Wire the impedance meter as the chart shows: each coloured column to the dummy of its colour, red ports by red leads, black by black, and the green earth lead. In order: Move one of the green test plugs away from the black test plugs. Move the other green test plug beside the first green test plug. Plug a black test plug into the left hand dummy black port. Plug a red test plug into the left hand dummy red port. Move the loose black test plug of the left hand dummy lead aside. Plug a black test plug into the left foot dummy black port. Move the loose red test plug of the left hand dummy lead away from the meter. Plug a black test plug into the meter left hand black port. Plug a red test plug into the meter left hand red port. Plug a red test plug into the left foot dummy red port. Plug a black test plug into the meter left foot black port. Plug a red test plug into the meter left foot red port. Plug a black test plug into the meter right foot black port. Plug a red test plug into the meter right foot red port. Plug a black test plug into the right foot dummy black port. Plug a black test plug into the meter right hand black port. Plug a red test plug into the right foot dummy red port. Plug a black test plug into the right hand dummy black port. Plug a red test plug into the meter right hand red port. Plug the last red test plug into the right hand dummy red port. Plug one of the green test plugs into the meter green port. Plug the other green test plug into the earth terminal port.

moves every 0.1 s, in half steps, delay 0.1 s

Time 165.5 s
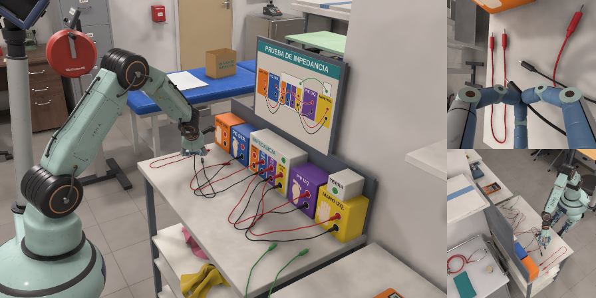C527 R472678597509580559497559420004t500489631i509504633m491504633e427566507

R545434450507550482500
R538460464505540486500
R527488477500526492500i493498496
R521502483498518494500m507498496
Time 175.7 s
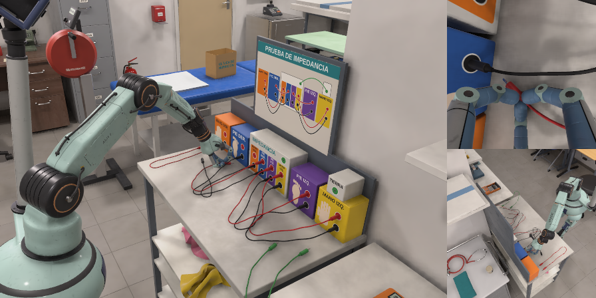C527 R499695602551586509415551485005t500487631i509504632m491504633e432593532

R500482500
hold
hold
hold
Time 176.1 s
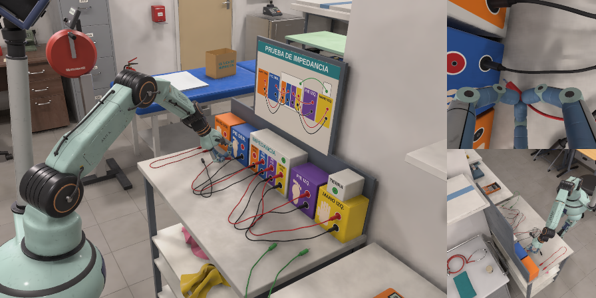C527 R499692602551586509415551485005t500488631i509504633m491504633e432592531

R491464488500492496500
R483428473502482492500
R488414465504474490500
R498428464505468488500
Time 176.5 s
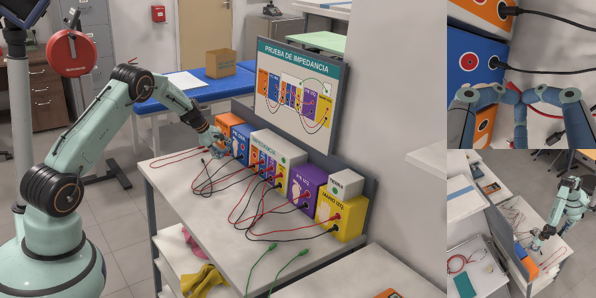C527 R497682599553584515419555479005t500488631i509504633m491504633e429579523

R515464475503466488500t500501500i494498497m506498497
R531498488501468488500i495498497
R540520502500478492500i494498496m506498496
R540526510500488496500t500501500i494498496m506498496
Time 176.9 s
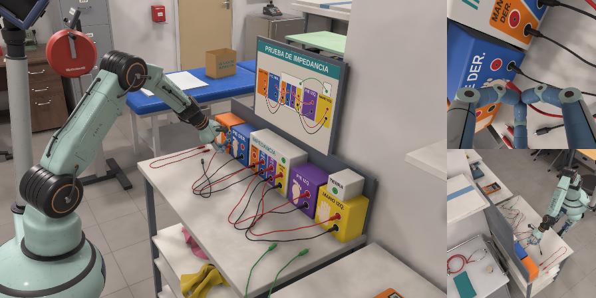C527 R502676595555578529431562462004t500488631i509503633m491504633e430575518

R526518509i494498497
hold
R502498500500500500500
hold
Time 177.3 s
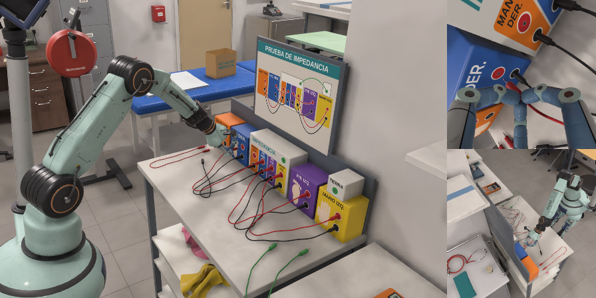C527 R506679596554578531433563460004t500489631i509503633m491503633e432578519

R500500500
hold
R502500502
R508500504498502500500
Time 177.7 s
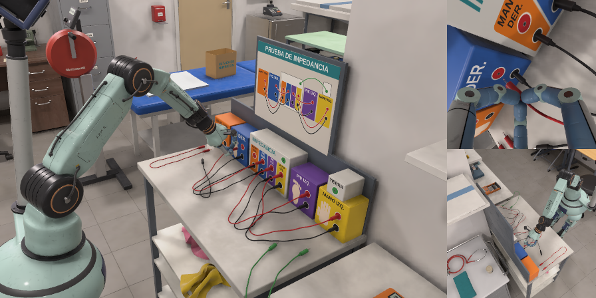C527 R506679596554578531433563460004t500489631i508503633m491503633e432578519

R512500505
R512498507
R510500506498500500500
R508506508
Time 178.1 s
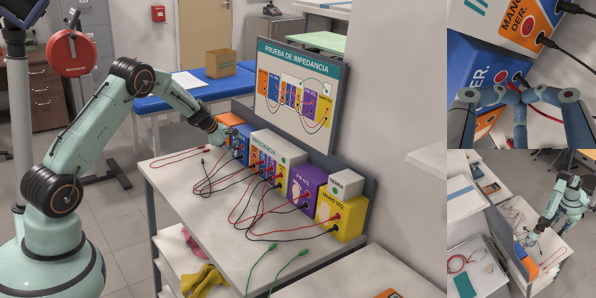C527 R508679598554578530433562459004t500489631i508503633m491503633e433580520

R508506508
R508502506
R506498502
hold
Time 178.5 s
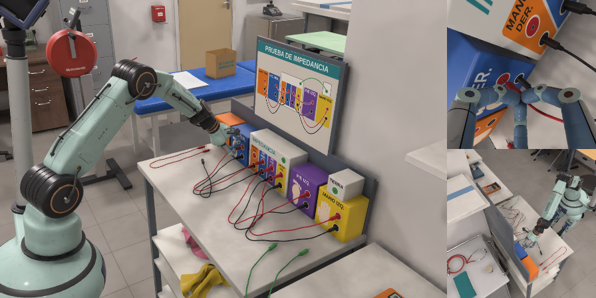C527 R510680599554579529433562459004t500489631i508504634m491504633e434581521

Rt500501500i494498496
Rt500502500i493497495m507497495
Rm508497495
R504500502
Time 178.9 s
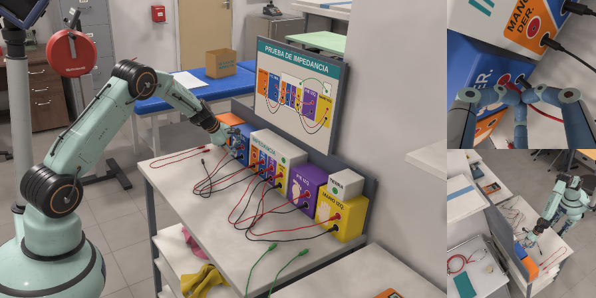C527 R510679599554579529433562459004t500489631i509504634m491504634e434581521

R510500506i492497495
R516500509
R518502509t500502499
R519500511502500498500
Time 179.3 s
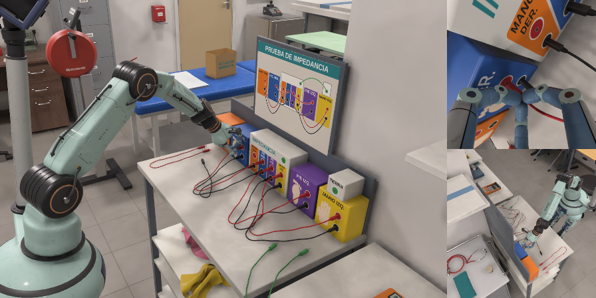C527 R511679600554579529433562459004t500491630i509505634m491506634e435583522

R519502511
hold
R508504504500500500500i492494494
R502502500
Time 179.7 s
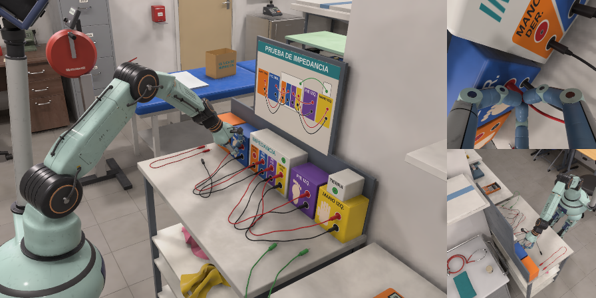C527 R512679601555578530433562459004t500491630i509506634m491506633e435583522

R498502498i492495495
R496502498i493496496m507496496
R498502498i493497496m507497496
Rt500500501i494498496m506498496
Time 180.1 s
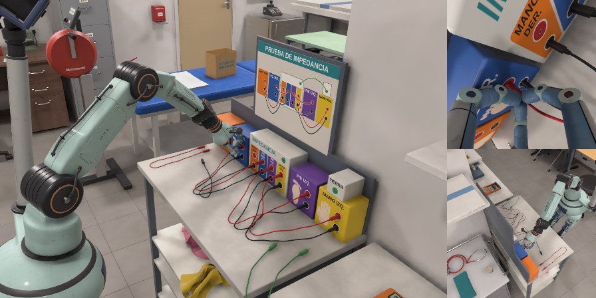C527 R512679600555578530433562459003t500490630i509504634m491504634e435583522

Rt500501500m507498496
Ri493498496
Ri497499498m503499498
Rt500499500i501500500m499500500
Rt500498500i502501500m498501500
Rt500495500i504503500m496503500
Rt500495500i504503500m496503500
hold
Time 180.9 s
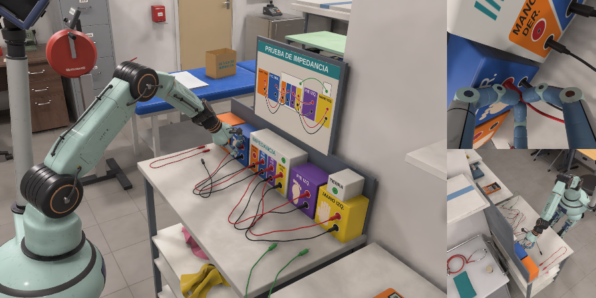C527 R512680600555578530433562459011t500486631i512505634m488505634e435583522

Rt500500501i504503499m497502499
Rt500500501i502502499m499502499
R490492496t500500502
R475480487t500499501
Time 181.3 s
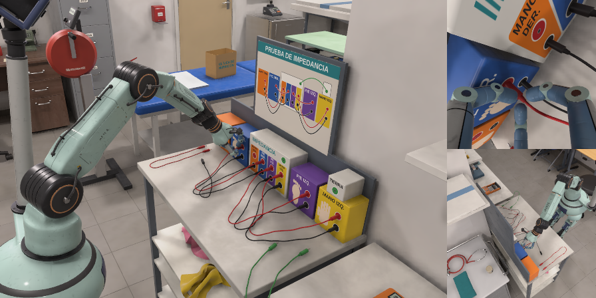C527 R511679600555578530433562459016t500485632i514508633m486508633e435582521

R465470480
R461470478
R473480485i499500500
R488492493
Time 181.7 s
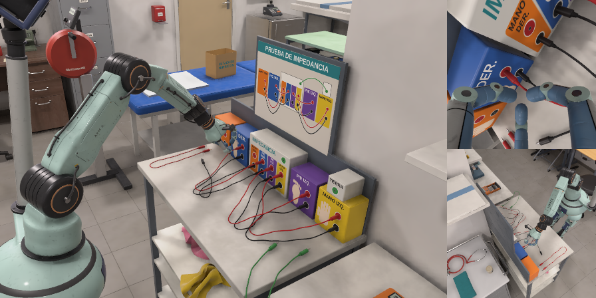C527 R504673596555578530434563459016t500484632i514508633m486508633e430574517

hold
hold
R500500500500498500500t500501501i499499500m501499500
R494502502500486496500t500501500i498499499m502499499
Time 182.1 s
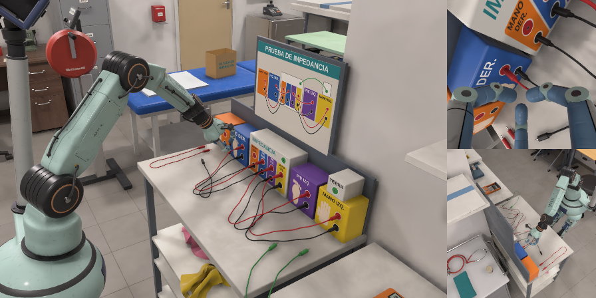C527 R504673596555578530434562459015t500484632i513508633m486508633e430574517

R484504503501470490500t500503498i495498497m505498497
R474510503499458490500t500501499i499499499m501500499
R466516504494450492500t500502499i497498498m503498498
R462522504496444496500t500499501i501500501m499500501
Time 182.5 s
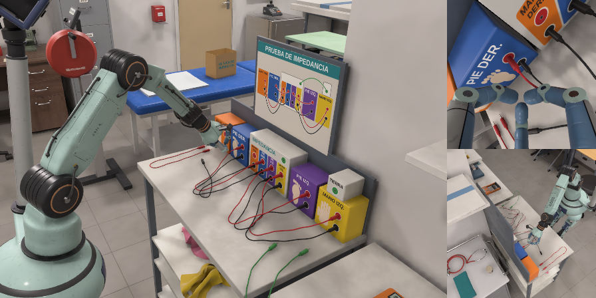C527 R499675597549575544452565441010t500486631i511506631m489507631e430572514

R460524506502440500500t500501500i498499499m502499499
R460526504504438504500t500503499i496498498m504498498
R462528506504438506500t500500501i500500501m500500501
R464530506500442506500t500502499i498499499m502499499
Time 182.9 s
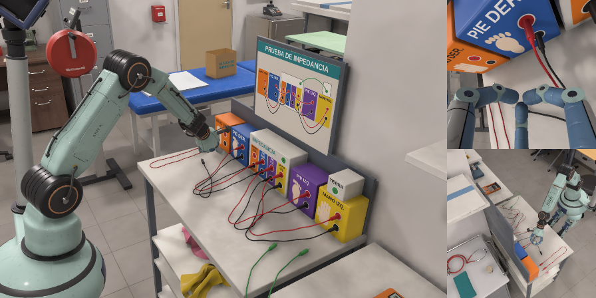C527 R489680599524575562482566427005t500488631i508505630m491505630e434573511

R466530508496444508500t500499501i501501502m499501502
R468530506488448507500t500502499i498499499m502499499
R474530503482454507500t500500501i500500501m499500501
R476530499478458505500t500502500i497498499m502498499
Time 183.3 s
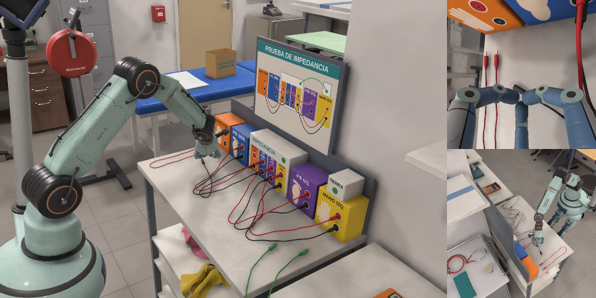C527 R481687600497580560508560420004t500489631i508505631m491505631e439579514

R482528497478464501500t500499501i502501501m498501501
R490518497486478499500t500501500i499499500m502499500
Rt500500501i502501502m499501502
hold
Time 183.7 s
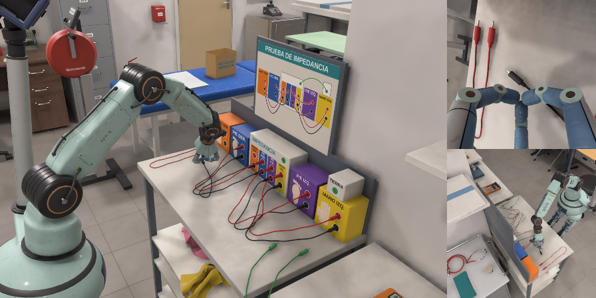C527 R479691599487586550522551417004t500489632i508504631m492505631e441583517

hold
R497508512506504502500t500494500i506504500m494503500
R495516520510508503500t500493500i507504500m493504500
R495522522510508503500
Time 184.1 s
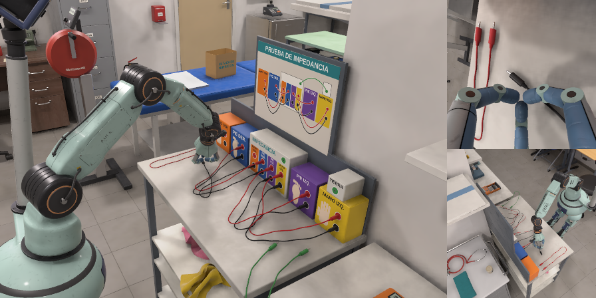C527 R478692602488584553519554418013t500485633i512507632m487507632e441584518

R495524518510508503500
R497526514508506502500m499501500
R500522508
R500520506
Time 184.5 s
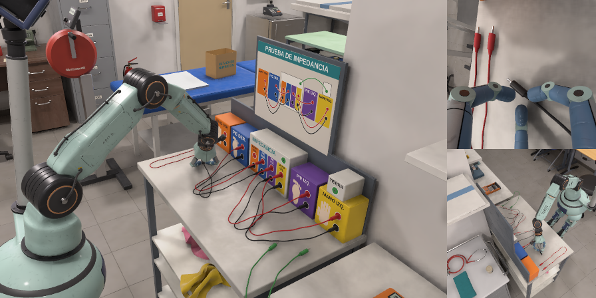C527 R477697605488581557515558420020t500482633i516509633m484509632e442588520

R500516504
R498512502
Ri500502501
hold
Ri500503501m500503502
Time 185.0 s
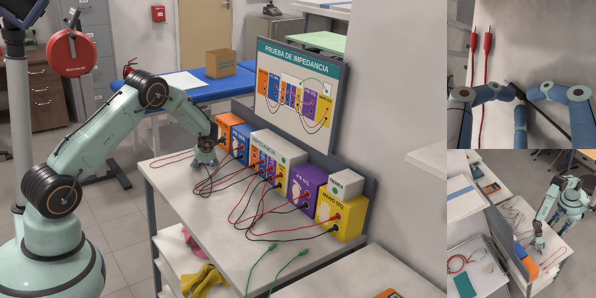C527 R478698605489581557515558420019t500482633i516507632m485507631e442589520

Rt500505500i496500501m503500502
Rm503500501
Rt500505500m504499501
Rt500505500i495499500m505499500
Rt500499500i495499500
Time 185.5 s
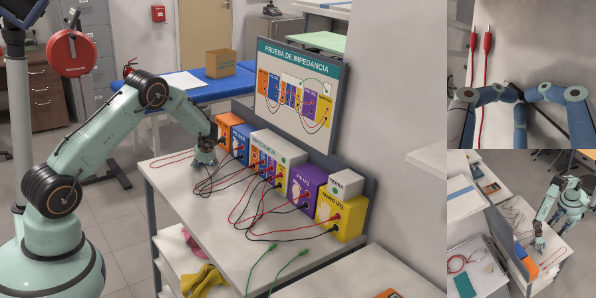C527 R477698605489581557515558420011t500487632i513505632m487505632e442589520

Rm505499500
Ri500501500m505499500
Rt500501500i499501500m501501500
Rt500503498i496500498m503500498
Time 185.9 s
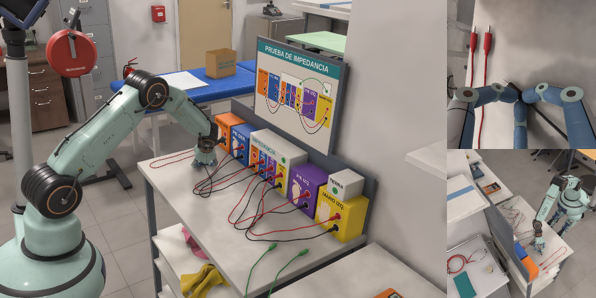C527 R477699605489581557515558420008t500485632i511504632m491503633e443589520

Rt500504498i495500497m503500497
Ri495499497
R498502502
R498494502m504499498
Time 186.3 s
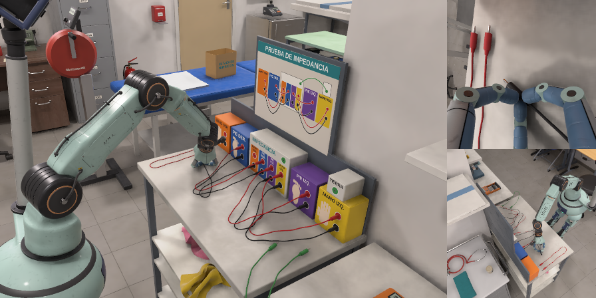C527 R478699605489581557515558420006t500488631i510504632m491504632e442589520

R500476502
R500460500i494498497m505498497
R500470498
hold
